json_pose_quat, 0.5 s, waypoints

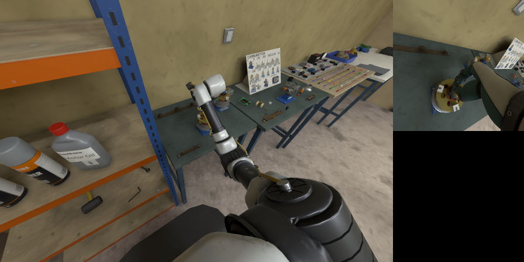R 554 -399 158, 4 7 -100, 80 -59 -1, 0, tips 25 49 117, 23 54 123, 7 64 125, -10 42 56, -22 41 51. Base. Head -31 46. Camera 80 -45 611, 57 -36 -74, -52 -85 2
{"arm": {"position": [0.554, -0.399, 0.158], "rotation": [0.021, -0.892, -0.450, -0.035], "gripper": 0.000, "thumb": [0.025, 0.049, 0.117], "index": [0.023, 0.054, 0.123], "middle": [0.007, 0.064, 0.125], "ring": [-0.010, 0.042, 0.056], "little": [-0.022, 0.041, 0.051]}, "base": [0.000, 0.000, 0.000], "head": [-0.549, 0.798]}

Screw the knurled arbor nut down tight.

{"arm": {"position": [0.548, -0.401, 0.158], "rotation": [0.018, -0.914, -0.403, -0.032], "thumb": [0.020, 0.065, 0.110], "index": [0.020, 0.039, 0.117], "middle": [0.005, 0.045, 0.117], "ring": [-0.010, 0.043, 0.056], "little": [-0.021, 0.041, 0.051]}}
